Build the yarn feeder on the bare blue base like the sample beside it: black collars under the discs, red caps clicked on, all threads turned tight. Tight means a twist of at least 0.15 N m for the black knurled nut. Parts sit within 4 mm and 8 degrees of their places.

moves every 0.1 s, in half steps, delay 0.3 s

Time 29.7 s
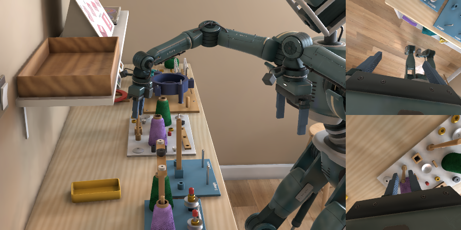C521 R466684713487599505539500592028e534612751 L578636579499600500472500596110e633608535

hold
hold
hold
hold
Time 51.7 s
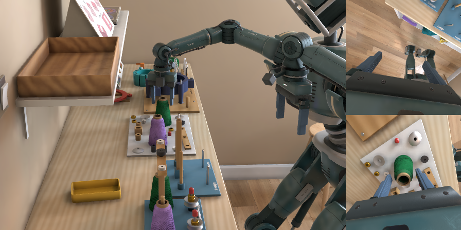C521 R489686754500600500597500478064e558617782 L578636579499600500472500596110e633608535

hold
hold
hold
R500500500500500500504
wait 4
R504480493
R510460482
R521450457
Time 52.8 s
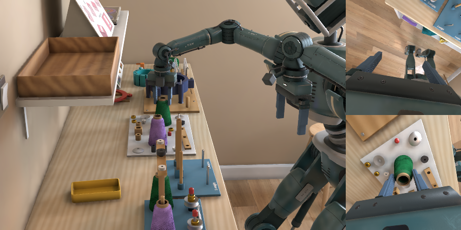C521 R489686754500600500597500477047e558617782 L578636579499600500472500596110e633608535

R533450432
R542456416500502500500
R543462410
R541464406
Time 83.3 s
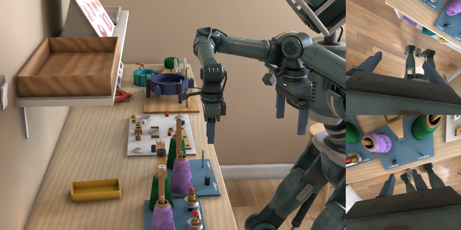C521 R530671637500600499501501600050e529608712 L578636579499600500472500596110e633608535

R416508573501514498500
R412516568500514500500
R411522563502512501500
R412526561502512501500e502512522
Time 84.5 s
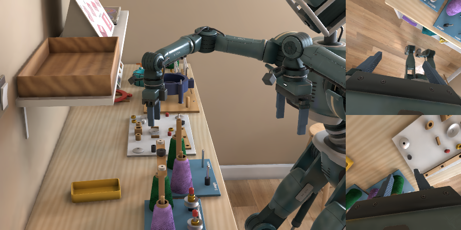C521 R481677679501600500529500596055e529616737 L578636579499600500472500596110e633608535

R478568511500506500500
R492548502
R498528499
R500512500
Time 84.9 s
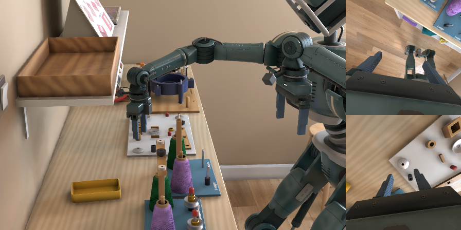C521 R470692687501600500537500593055e528626732 L578636579499600500472500596110e633608535

R500504500499502502500
hold
R500500500500500500500
hold
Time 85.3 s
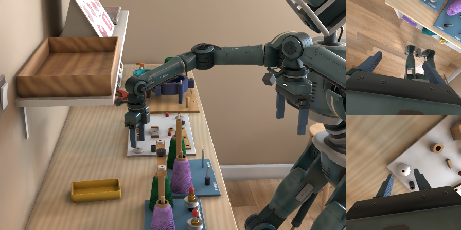C521 R468701688501600500538500592055e528629730 L578636579499600500472500596110e633608535

hold
hold
hold
hold
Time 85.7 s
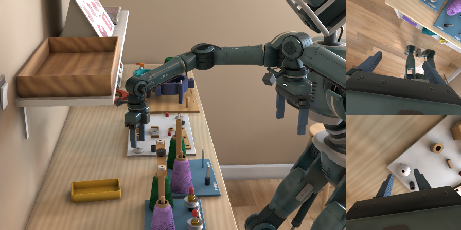C521 R468701688500600500539500592055e528629731 L578636579499600500472500596110e633608535

R501514498
R501528498
R500534500
R497526501
R500516500
R500506500
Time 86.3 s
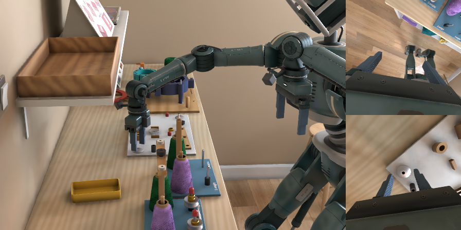C521 R468705687500600500539500592055e528631730 L578636579499600500472500596110e633608535

hold
R500502500500500500478
hold
R500500500
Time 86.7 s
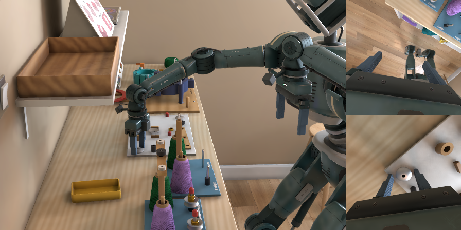C521 R468708688500600500539500592055e528633729 L578636579499600500472500596110e633608535

hold
hold
hold
R500478500
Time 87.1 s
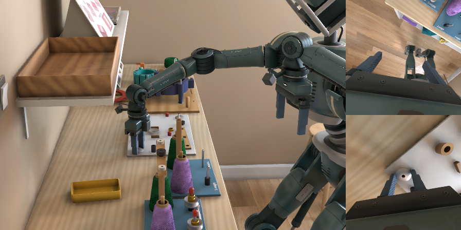C521 R468708688500600500539500592041e528633729 L578636579499600500472500596110e633608535

R503452499500498500500
R509424496500494500500
R519408490500490500500
R531406481500488500500
R545414472500488500500e506448522
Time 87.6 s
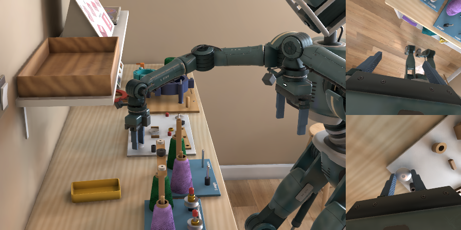C521 R468701687500600500538500593041e528631730 L578636579499600500472500596110e633608535

R561424465501488498500e508448518
R571436459501488498500
R578452454500486500500
R584466451500486500500
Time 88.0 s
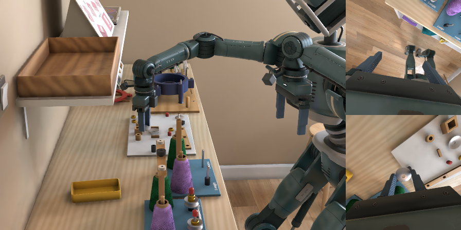C521 R476682683499600500530500596041e529620736 L578636579499600500472500596110e633608535

R586476447501488498500
R587482445499488497500
R589488442498486499500
R587492441500486500500
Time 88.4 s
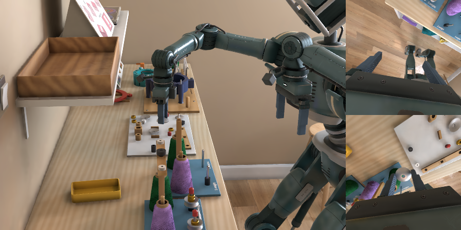C521 R493672673499600500520500598041e530612739 L578636579499600500472500596110e633608535

R583494436500488500500
R577498431500488500500
R569506424500488500500e496490434
R559514418499488497500
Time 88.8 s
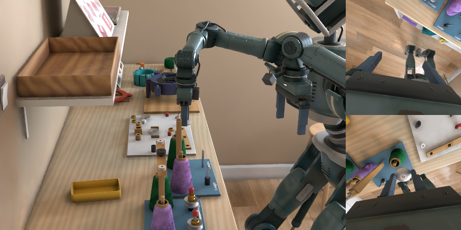C521 R512669660500600500510500599041e530610735 L578636579499600500472500596110e633608535

R540524410499486497500
R519536408500486500500
R505546412499488502500
R500552425499490502500
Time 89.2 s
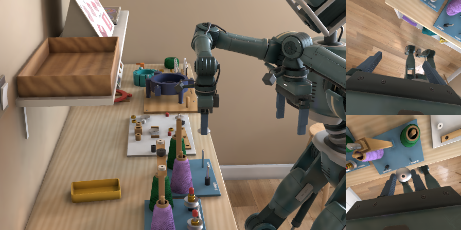C521 R525670646500600500503500600041e529608721 L578636579499600500472500596110e633608535

R498546453
R498538478
R497522494498500499500
R498510499
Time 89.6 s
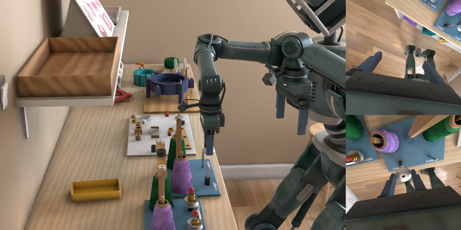C521 R528681626500600501493499600041e530614702 L578636579499600500472500596110e633608535

R500504500
hold
hold
hold
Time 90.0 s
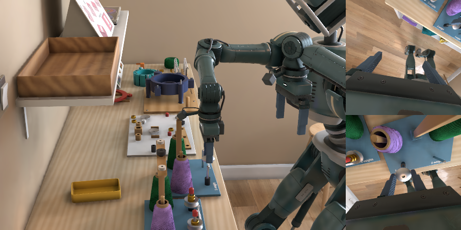C521 R528685625500600500493500600041e530618699 L578636579499600500472500596110e633608535

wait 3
R498510499
R498520499
R500524500
R500522500
R500526500
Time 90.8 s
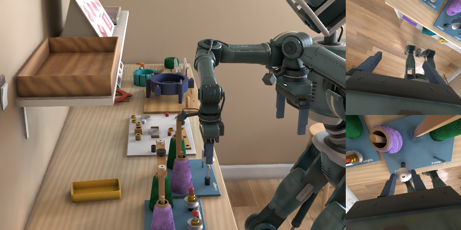C521 R528687625500600500493500600041e530618699 L578636579499600500472500596110e633608535

R500526500
R500518500
hold
hold
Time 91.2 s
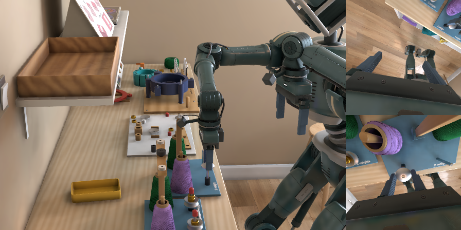C521 R528692625500600500493500600041e530621699 L578636579499600500472500596110e633608535

hold
R500520500
R500540500
R500544500
R500534500
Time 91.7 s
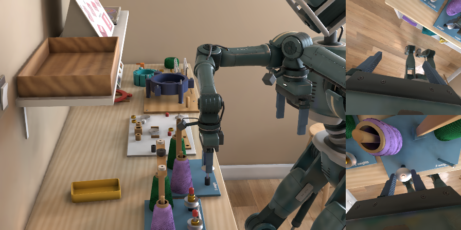C521 R528694625500600500493500600041e530622698 L578636579499600500472500596110e633608535

R500520500
R500510500500500500510
hold
hold
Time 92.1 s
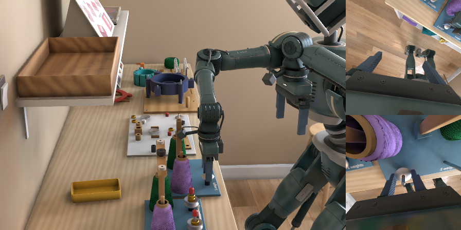C521 R528702625500600500493500600041e530627698 L578636579499600500472500596110e633608535

hold
R500496500
R500476500
R499454502
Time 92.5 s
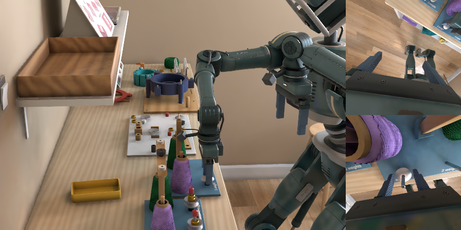C521 R528703625500600500493500600051e530627697 L578636579499600500472500596110e633608535

R501438510e497460514
R501434523500504500500e494456527
R501438551500512500500e491456554
R502450579500518500504
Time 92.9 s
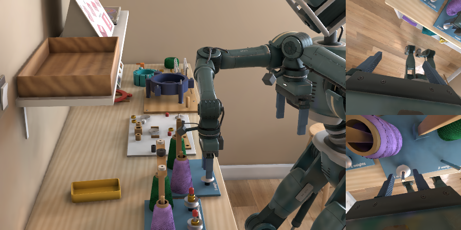C521 R528696625500600500493500600051e530625698 L578636579499600500472500596110e633608535

R497462597500522500500
R488472601500524500500
R478482602501526498500
R467488601501526498500
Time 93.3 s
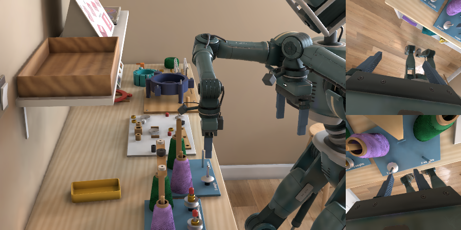C521 R528684638500600499502501600055e528616709 L578636579499600500472500596110e633609535

R459492599501524498500
R457494595502524501500e519496586
R453496593502524501500e523494579
R449496593500524500500
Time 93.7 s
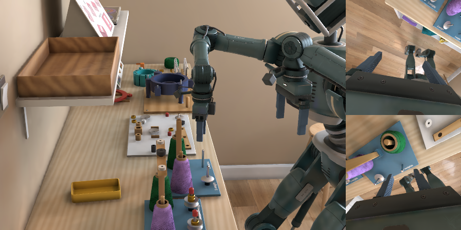C521 R522680659500600499521501598055e529613731 L578636579499600500472500596110e633608535

R447500592501524498500
R447500592500524500500
R447502592502524501500
R445502591502524501500
